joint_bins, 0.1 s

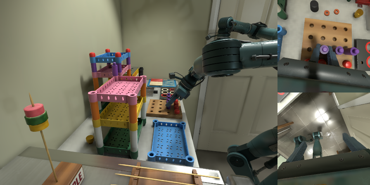R joints 111 72 -96 125 -76 98 -126, 347 -288 233, 0 0 -100, 0 -100 0, 110. L joints 85 22 -108 97 -134 73 99, 543 76 50, 56 10 -82, 18 -98 0, 21. Torso joints 340. Base. Camera 348 751 379, 45 -82 -36, -88 -48 -2

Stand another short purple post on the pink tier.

128 128 128 128 128 128 128 255 131 129 128 130 131 129 128 1 128 128 128 128
